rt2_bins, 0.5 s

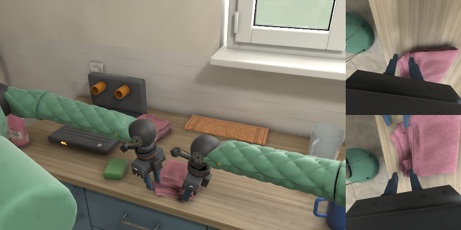R 618 -79 38, 11 31 -95, 99 7 14, 30. L 623 48 35, 11 -7 -99, 96 -27 13, 30. Camera -114 -372 744, 80 37 -47, 41 -91 -2

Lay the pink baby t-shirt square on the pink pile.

0 133 128 152 129 124 128 186 133 129 152 127 124 131 185
